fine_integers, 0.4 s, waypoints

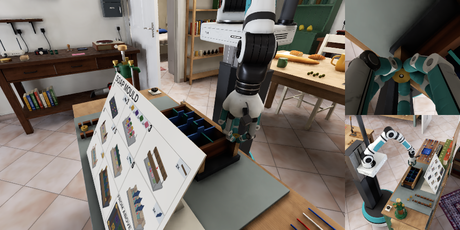R 404 407 109, 0 0 -100, -18 -98 0, 20, tips 0 -15 144, 14 -3 145, 12 11 145, -11 20 147, -11 -13 144. Base. Camera 782 674 441, -43 -74 -52, -86 50 0
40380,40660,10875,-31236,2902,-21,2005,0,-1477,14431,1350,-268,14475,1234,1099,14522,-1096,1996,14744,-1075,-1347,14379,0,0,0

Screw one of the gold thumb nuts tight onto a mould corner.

39877,40426,10928,-31268,3037,16,2334,0,-1732,14389,1570,-287,14479,1271,1214,14470,-1262,2104,14774,-1410,-1360,14401,17,-8,-3
